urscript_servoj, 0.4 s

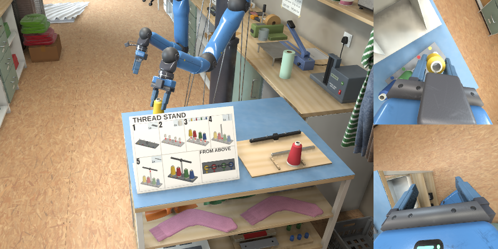R joints 6 -9 135 1 -102 -146, 430 -246 953, 41 -2 -91, -58 -78 -24, 94. L joints 6 44 76 -4 -92 8, 754 301 1061, 47 12 -88, 26 -97 1, 44. Torso joints 698. Base. Camera 1668 1296 1836, -62 -56 -54, -68 74 2
servoj([0.0995, -0.1522, 2.3565, 0.0213, -1.7811, -2.5510]) # right
rq_move(0) # right
servoj([0.1039, 0.7713, 1.3283, -0.0661, -1.5988, 0.1398]) # left
rq_move(135) # left
set_torso([0.698])
set_base([0.000, 0.000, 0.0000])

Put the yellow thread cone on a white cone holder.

servoj([0.0998, -0.1532, 2.3577, 0.0215, -1.7813, -2.5514]) # right
servoj([0.0938, 0.8339, 1.0941, -0.0799, -1.4437, 0.1567]) # left
rq_move(161) # left
set_base([0.000, 0.000, -0.0004])
